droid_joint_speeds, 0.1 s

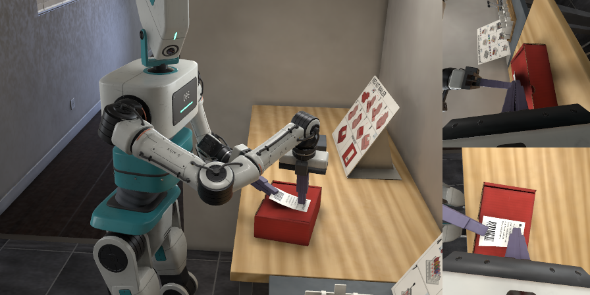R joints 70 17 -61 82 75 -97 149, 509 -20 90, -1 25 -97, 100 -1 -1, 0. L joints 10 20 -63 134 -32 -68 145, 422 -20 97, 88 -36 -32, -34 0 -94, 0. Torso joints 399. Base. Camera 685 -1436 830, -26 89 -38, 96 29 1

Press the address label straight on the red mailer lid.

[-0.01, -0.03, -0.02, -0.05, -0.02, 0.02, -0.03, 1.00, 0.01, 0.01, 0.02, 0.00, 0.02, 0.01, 0.01, 1.00, 0.000, 0.000, 0.000, 0.00]
